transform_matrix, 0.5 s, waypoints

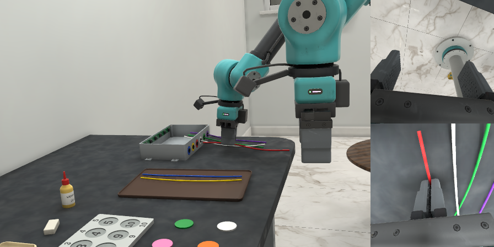R 750 -129 32, 10 -1 -99, -11 -99 0, 3. L 541 409 170, 0 0 -100, 0 -100 0, 94. Camera 573 1047 350, 24 -95 -21, -97 -23 -8
right matrix: 0.988 -0.112 0.105 0.750 -0.111 -0.994 -0.012 -0.129 0.105 0.000 -0.994 0.032; gripper: 0.003
left matrix: 1.000 0.000 0.001 0.541 0.000 -1.000 0.000 0.409 0.001 0.000 -1.000 0.170; gripper: 0.094

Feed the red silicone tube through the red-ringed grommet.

right matrix: 0.988 -0.110 0.105 0.753 -0.110 -0.994 -0.012 -0.128 0.106 0.001 -0.994 0.030; gripper: 0.001
left matrix: 1.000 0.000 0.001 0.541 0.000 -1.000 -0.001 0.409 0.001 0.001 -1.000 0.170
